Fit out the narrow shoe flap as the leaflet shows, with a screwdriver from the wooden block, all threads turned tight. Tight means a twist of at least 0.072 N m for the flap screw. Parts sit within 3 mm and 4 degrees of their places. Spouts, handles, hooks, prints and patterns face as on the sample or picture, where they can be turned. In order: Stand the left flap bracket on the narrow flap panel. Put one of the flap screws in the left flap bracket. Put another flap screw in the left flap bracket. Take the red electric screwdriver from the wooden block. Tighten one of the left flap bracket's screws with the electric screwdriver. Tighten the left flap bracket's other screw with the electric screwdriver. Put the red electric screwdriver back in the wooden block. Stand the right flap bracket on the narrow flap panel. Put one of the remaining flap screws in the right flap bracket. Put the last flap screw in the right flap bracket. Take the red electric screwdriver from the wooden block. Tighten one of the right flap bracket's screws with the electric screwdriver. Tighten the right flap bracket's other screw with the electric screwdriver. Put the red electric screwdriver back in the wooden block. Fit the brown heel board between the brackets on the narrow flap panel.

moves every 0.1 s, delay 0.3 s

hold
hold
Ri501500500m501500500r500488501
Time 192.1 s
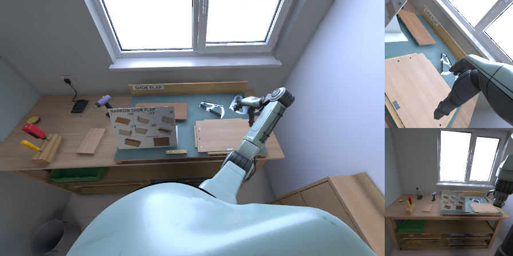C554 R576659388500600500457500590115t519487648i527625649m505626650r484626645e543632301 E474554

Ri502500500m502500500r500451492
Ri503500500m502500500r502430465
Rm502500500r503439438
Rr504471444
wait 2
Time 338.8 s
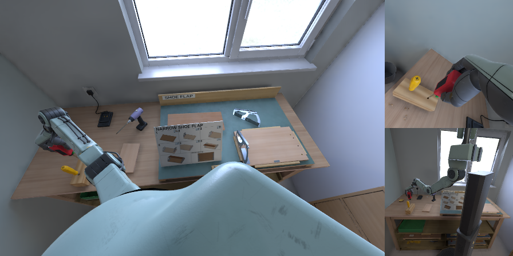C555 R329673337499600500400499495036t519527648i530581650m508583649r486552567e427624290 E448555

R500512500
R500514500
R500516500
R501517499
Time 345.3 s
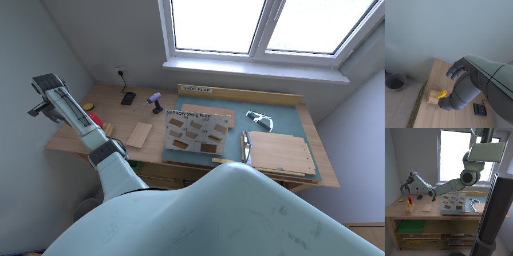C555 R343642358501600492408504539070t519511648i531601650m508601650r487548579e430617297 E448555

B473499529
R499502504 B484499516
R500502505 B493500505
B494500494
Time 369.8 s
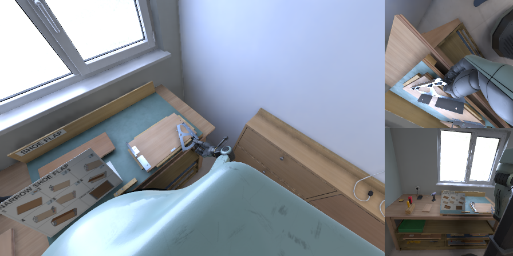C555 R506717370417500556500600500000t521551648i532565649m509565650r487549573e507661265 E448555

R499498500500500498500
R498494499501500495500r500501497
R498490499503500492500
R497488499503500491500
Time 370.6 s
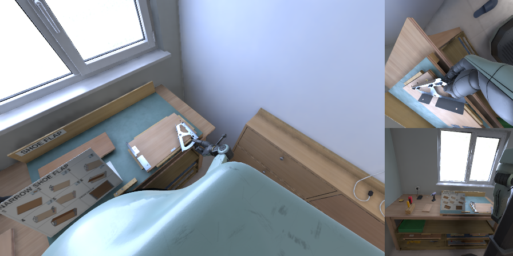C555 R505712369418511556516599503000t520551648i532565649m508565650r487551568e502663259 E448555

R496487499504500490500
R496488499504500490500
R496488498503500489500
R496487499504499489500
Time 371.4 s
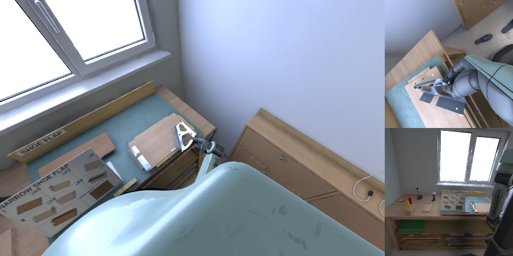C555 R502702369426533558549586513000t520550648i532565649m508564650r487551568e494665249 E448555

R492484506507497484500
R492485506507496485500
R492485506507496485500
R493485506507497485500
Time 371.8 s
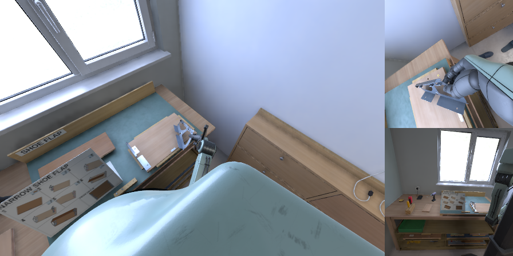C555 R499696371434546559568570523000t520550648i532565649m508564650r487551568e492665245 E448555

R493485506507497485500
R492486506507496485500
R492486506507496484500
R492486506507497484500
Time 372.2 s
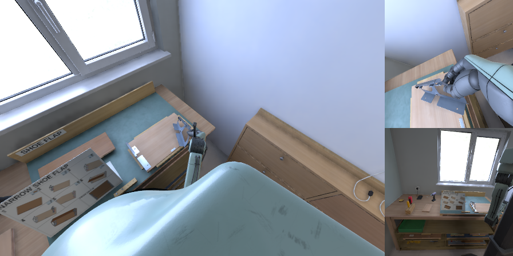C555 R496690373443555561581548533000t520550648i532565649m508564650r487551568e491665242 E448555

R493486508508496485500
R496488511508494486500
R501493517508492489500i495483492r500501500
R507498525507490493500
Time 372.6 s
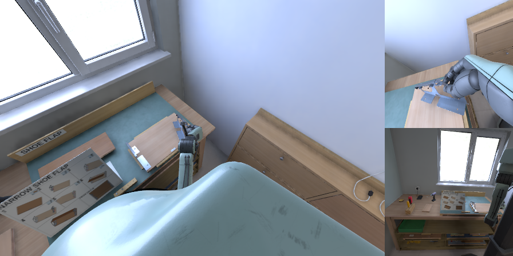C555 R493684377454562564588523542000t520550648i532565649m508564650r487551568e491665241 E448555

R512502528506490496500
R514504527505491497500
R513504523505491498500
R511503520504492499500
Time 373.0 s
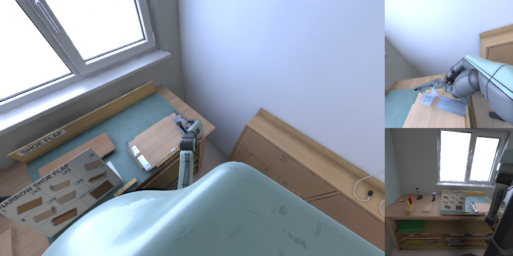C555 R495683387453562563583507556000t520550648i531565649m508564649r486552568e491665247 E448555

R509502516503494500500
R507501512503496500500
R504501507502498500500
R502500502
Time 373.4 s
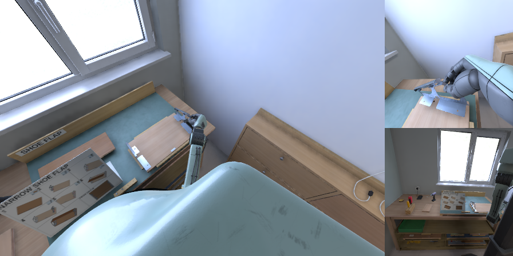C555 R500684396447560560575501566000t520550648i531565649m508564649r486552568e493664256 E448555

hold
hold
hold
hold
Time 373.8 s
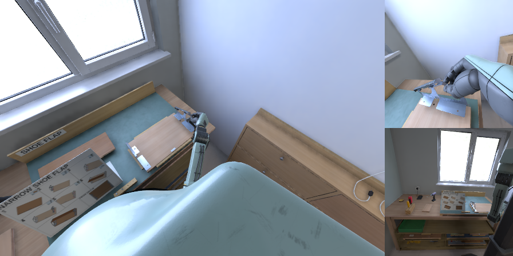C555 R501685398446559560574500567000t520550648i531565649m508564649r486552568e494663257 E448555

R500505501501499499500
R500510502502498497500t503533483
R500510502503498497500
R500508501503498497500
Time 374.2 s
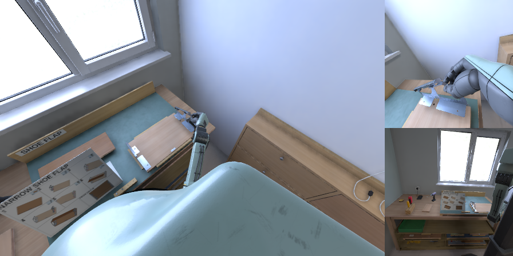C555 R501686398446559560574499568000t520550648i531565649m508564649r486552568e494663257 E448555

R500505500
hold
hold
hold
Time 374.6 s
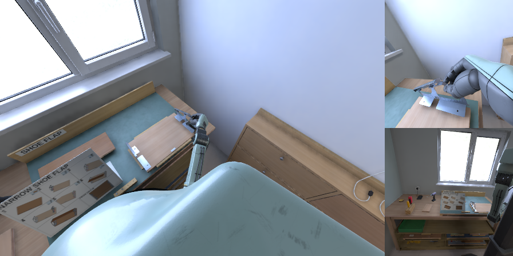C555 R501690399447560560572494569000t520550648i531565649m508563649r486552568e494664257 E448555

hold
hold
hold
R499501500500501500500
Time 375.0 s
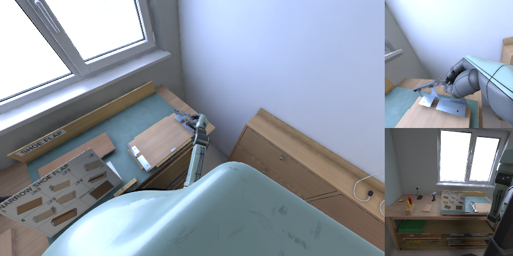C555 R501690399447560560572494569000t520550648i531565649m508563649r486552568e494664257 E448555

R498502500500501499500
R499503499
R500503499
R500502500
R500502500
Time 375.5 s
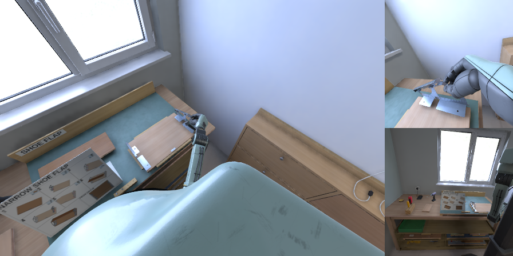C555 R501690399448560560572493569000t520550648i531565649m508563649r486552568e494664257 E448555

R501503500
R501503500
R500502500
R500502499
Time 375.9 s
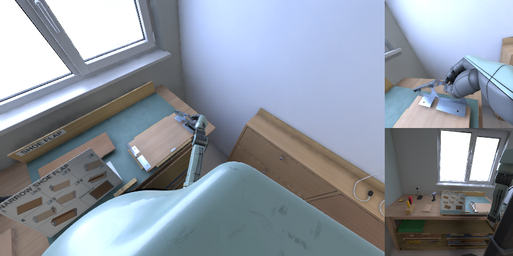C555 R501692399448561560572493569000t520550648i531565649m508563649r486552568e494664257 E448555

hold
hold
R500500500t502533483m498483490
hold
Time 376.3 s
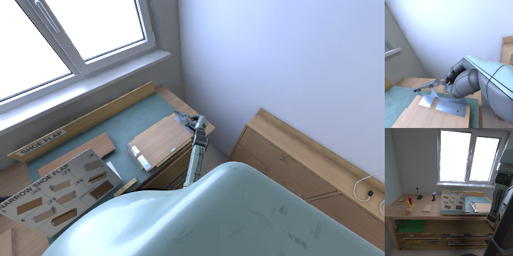C555 R501693399448561560572493569000t520550648i531565649m508563649r486552568e494664257 E448555

hold
Ri495482492m495485492
hold
hold
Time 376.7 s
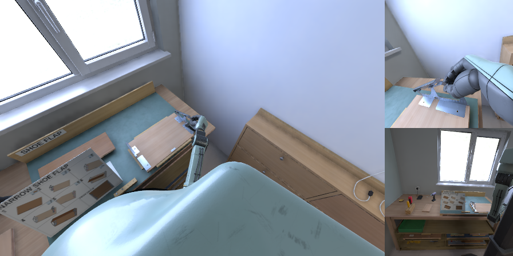C555 R501693399448561560572493569000t521550648i531565649m511563649r486552568e494664257 E448555

Rm501481489
R500500500
hold
R500499500i500482492m498483491
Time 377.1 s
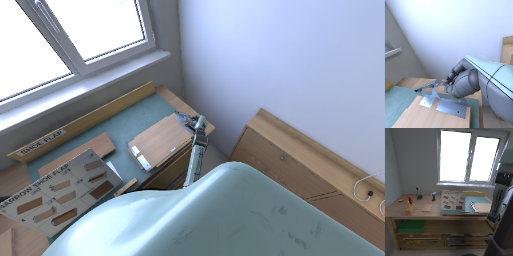C555 R501693399448560561572493569000t518551647i526565649m504563649r486552568e494664257 E448555

hold
Rt501527487i500485493m497487493
Rt499511496i499495498m497494497
Rt499500500i498501500m499500500
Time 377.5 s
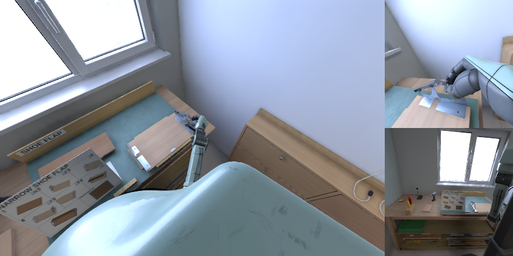C555 R501693399448560560572493569000t520550648i529565649m511563649r486552568e494663257 E448555

Rt499500500
Rt500500499i499501500m500501500
Rt500500499i499501500
Rt500499499i499503500m499503499
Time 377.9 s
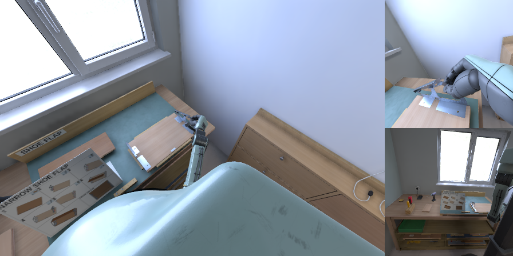C555 R501693399448560561572493569000t520548648i528566650m510564650r486552568e494663257 E448555

Rt500494500i499507500m500508499r500499503
Rt500489500i501510500m500513499r500497507
Rt500491501m500509501r500497508
Ri502504501m499504501r500498508
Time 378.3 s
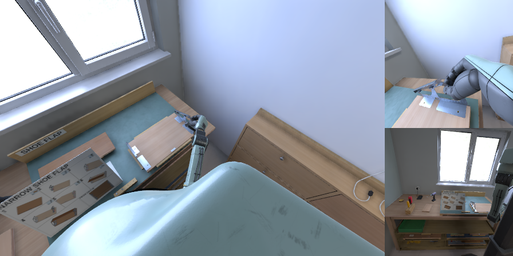C555 R501693399448560561572493569004t519546648i527569649m509568649r487552568e494664257 E448555

Ri502500501
Ri502499500m499499500r500500503
Rr500500502
hold
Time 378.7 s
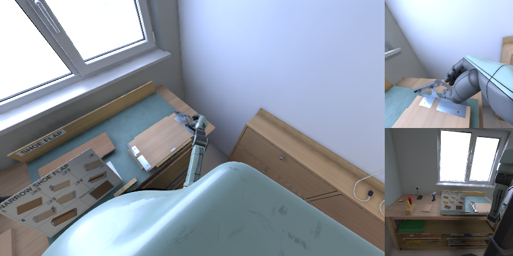C555 R501693399448560561572493569021t519537649i529577650m509577650r487548578e494664257 E448555

hold
R506494493
R511488486
R512486485
R510489487
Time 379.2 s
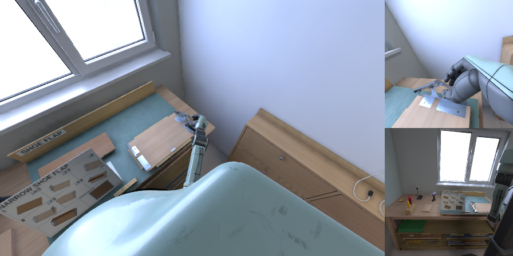C555 R502692398448560561572493569020t519536649i530576650m508576650r487548580e494664256 E448555

R505494493
R501498499
hold
hold
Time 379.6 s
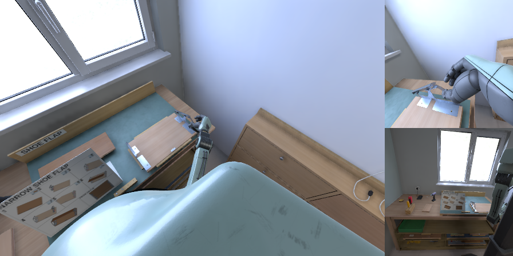C555 R506687393448560561572493569020t519536649i530576650m508576650r487548580e494664253 E448555

hold
hold
Rt500499500i500502501m500499500
Rt500488502i499514503m499491493
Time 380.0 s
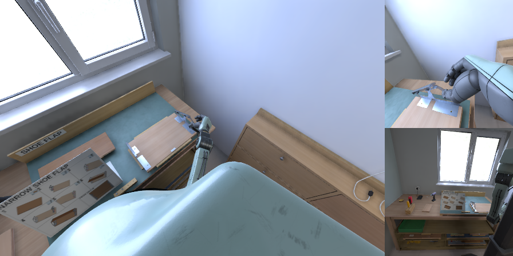C555 R506687393448560561572493569020t519536649i530576650m508576650r487548580e494664252 E448555

Rt500471503i496531503m498478472
Rt500459500i492540499m499479454
Rt501465498i493534496m500487455
Rt500476496i493520495m501499470
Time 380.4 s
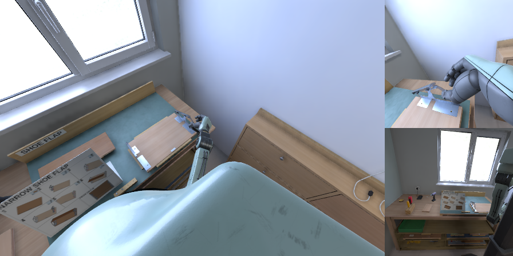C555 R506687393448560561572493569034t519525651i529591653m507565640r487548580e494664252 E448555

Rm501500486
Rm501500494
hold
Rm500500498
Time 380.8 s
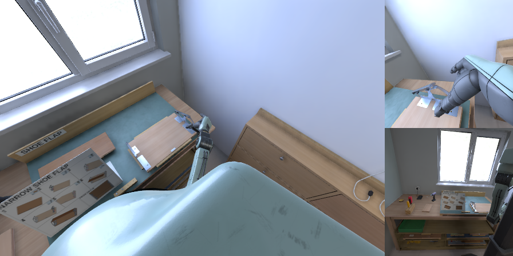C555 R506687393448560561572493569081t519488648i520623649m507553593r487548580e494664252 E448555

Rm500500499
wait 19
R500490500t500508502i499496501
R500481500499500499500t500512502i499492501
R498483499499499494500t500514501i500490500
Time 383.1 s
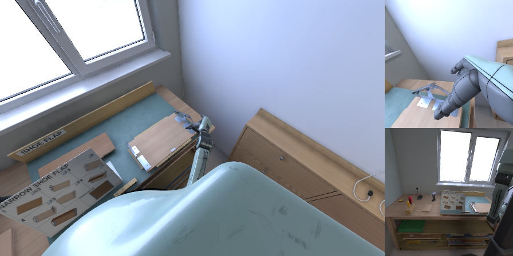C555 R506687393448560561572493569082t519487647i520623649m508552590r487548580e494664252 E448555

R495490497498496489500t500511500i500493499
R487493493497494486500t500509499
R478494488497493485500t500509500i500496499
R471496481497491485500t500508498i500493500
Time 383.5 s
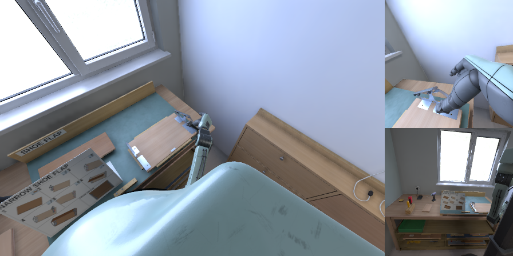C555 R505681392452566558570488571061t519501649i519610651m508552590r487548580e494664253 E448555

R466498476497490485500t500510491i500490496
R462498473496489485500t501511484i500489490
R459499470496489486500t502509482i501490485
R458500468496488487500t502505488i503491485
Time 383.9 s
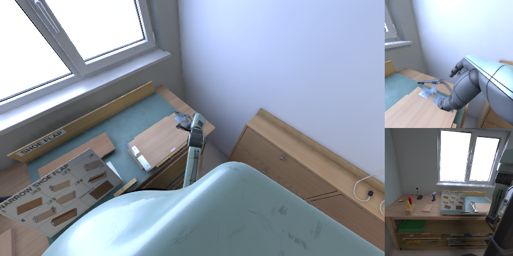C555 R493680384463579549556477580045t520513647i519602649m508552590r487548580e491665247 E448555

R457500467496487487500t502506494i503491490
R457499466497487487500t501508499i502491496
R458499465497487487500t500510500i501491499
R458499464496487488500i501490500
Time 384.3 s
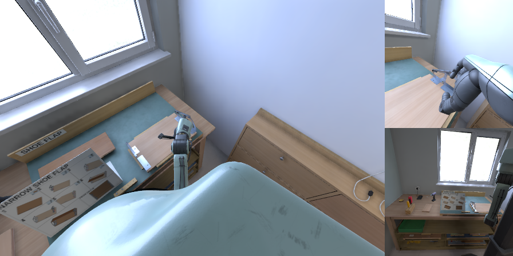C555 R475680369474588539535472589028t522523629i522588632m508552590r487548580e491665237 E448555

R459500465496487488500i500495500
R460501465497486488500t500504500i500495500
R461501464497486488500t500501500i500499500
R462503464497486488500t500501498i501493497m500500498r500500499
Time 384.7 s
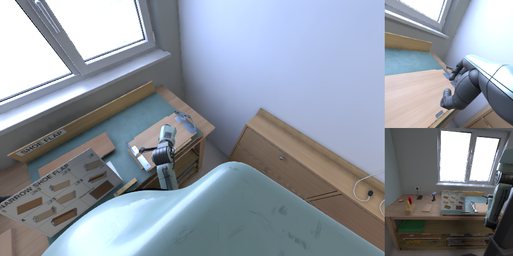C555 R457679354486594531512471595013t522533629i523577631m508552590r487548580e494665231 E448555

R462505464498485489500t500498500i500499500m499500500r500501500
R463507463498485489500t500502500m500500501r500500501
R464510463498485489500t500502500i500499500m500500501r500500501
R465514464499485489500t501510496i502491496m500500497r500500497
